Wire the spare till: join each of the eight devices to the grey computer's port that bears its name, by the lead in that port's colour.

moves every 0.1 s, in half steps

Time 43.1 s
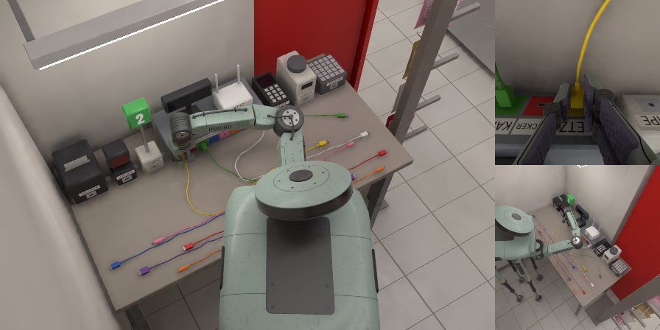C558 R437932532492599515413500451015e530883533

R500502497e510488496
R502500496e507488496
Re501496499
hold
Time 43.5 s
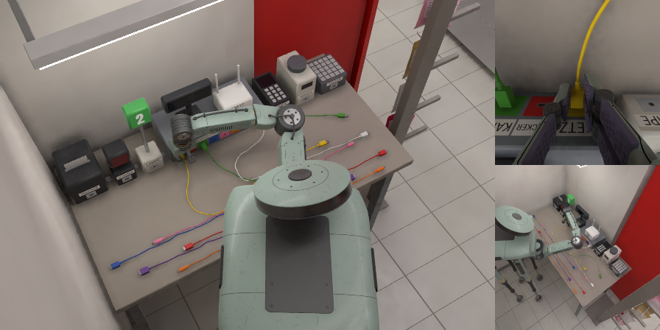C558 R437932531490598517413500452015e532881533

hold
R500500497500500500510
hold
hold
hold
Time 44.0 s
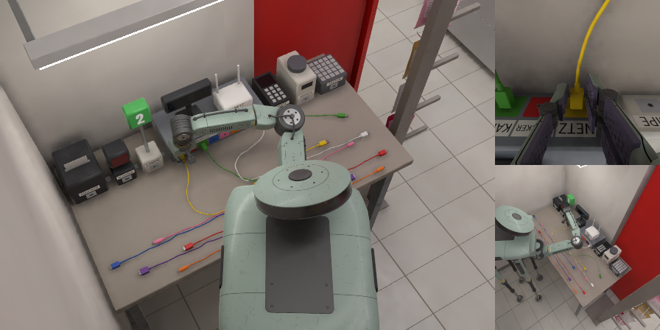C558 R437932531490598517413500452026e532881533

hold
hold
R503490497
R505470490
R514452474500496500500
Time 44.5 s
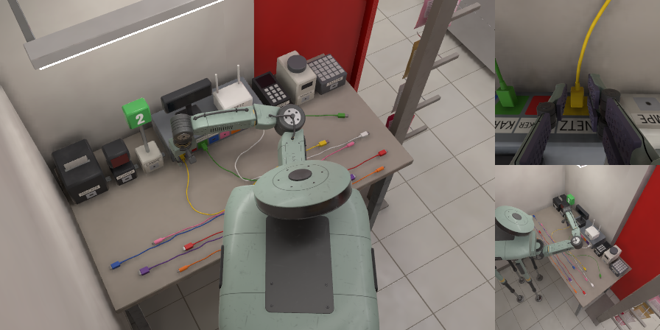C558 R437930530490598517413500452025e532880533

R524442453500488500500
R529450437500476500500
R524464429500468500500e517484492
R513480428499464499500
